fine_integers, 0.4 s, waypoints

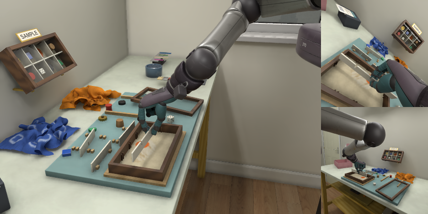R 524 -104 905, 5 -7 -100, 91 -40 8, 0, tips 15 40 125, 23 55 126, 7 54 126, -10 42 56, -22 42 51. Base. Camera 603 631 1309, -13 -90 -41, -99 14 -1
52376,-10421,90518,25566,16726,106,0,1532,4016,12479,2322,5502,12560,698,5375,12582,-1036,4211,5586,-2193,4159,5098,0,0,0

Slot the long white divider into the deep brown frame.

52374,-10596,90190,24849,17689,-331,0,1679,5367,11977,2200,4876,12340,547,4741,12327,-1059,4234,5570,-2149,4158,5084,3,11,-1
